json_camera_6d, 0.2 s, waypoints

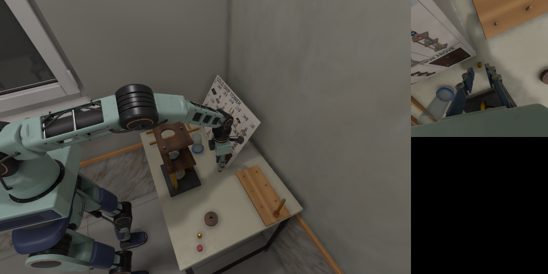R 70 124 971, 3 67 74, 23 72 -66, 33. Base. Camera 874, -4 -67 -74
{"arm": {"position": [0.070, 0.124, 0.971], "rotation": [0.972, -0.193, 0.134, 0.233, 0.716, -0.658], "gripper": 0.033}, "base": [0.000, 0.000, 0.000]}

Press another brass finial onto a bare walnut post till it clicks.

{"arm": {"position": [0.069, 0.130, 0.977], "rotation": [0.972, -0.201, 0.125, 0.233, 0.716, -0.658], "gripper": 0.034}, "base": [0.000, 0.000, 0.000]}
